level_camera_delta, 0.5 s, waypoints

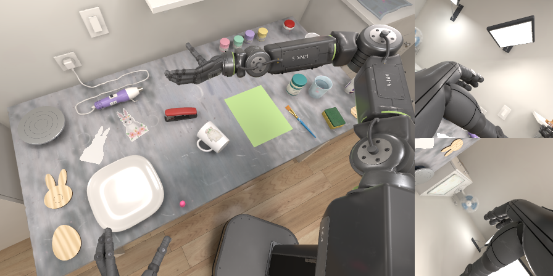R -48 467 446, -86 -10 49, -50 29 -82, 81, tips 13 -10 103, 18 89 104, 3 90 105, -11 90 102, -24 88 86. L -94 429 9, 9 8 99, 96 27 -11, 81, tips 13 10 103, 18 -89 104, 3 -89 105, -11 -90 102, -24 -88 86. Camera 913, 5 90 43, 100 -6 0

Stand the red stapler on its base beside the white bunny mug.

R477672606283605573500t500500500i500500500m500500500r500500500l500500500 L500500500500500500500
